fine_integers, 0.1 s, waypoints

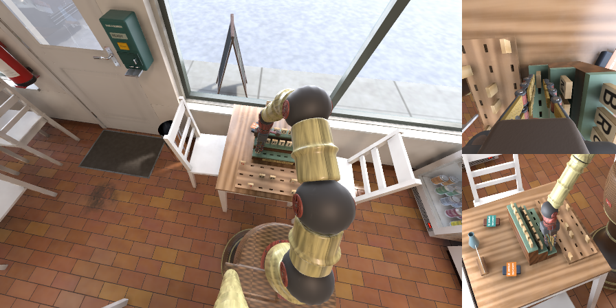R 643 131 854, -1 0 -100, 100 0 -1, 19. Base. Camera 47 205 1756, 50 9 -86, 18 -98 0
64314,13120,85408,-22126,-22190,125,1911,0,0,0

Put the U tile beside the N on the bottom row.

63329,12944,89408,-22219,-22139,41,2611,65,54,7
